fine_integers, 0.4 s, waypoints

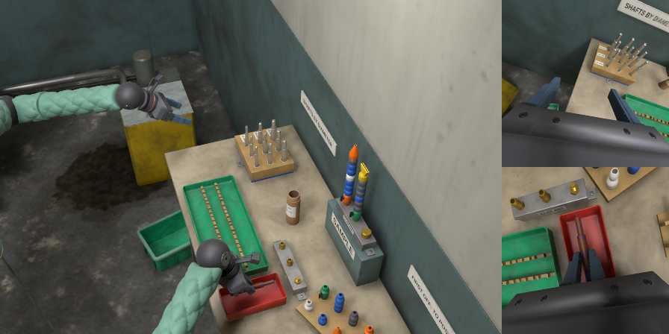R 839 56 68, 42 13 -90, 30 -96 0, 15. L 616 678 188, 73 30 -61, 41 -91 4, 90. Base. Camera 862 -853 1459, -1 71 -71, 100 -1 -2
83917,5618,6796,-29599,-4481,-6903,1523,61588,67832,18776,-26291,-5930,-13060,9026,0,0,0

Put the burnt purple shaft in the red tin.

83790,5116,3245,-29572,-4612,-6880,16,61587,67834,18772,-26292,-5931,-13064,9027,0,0,0
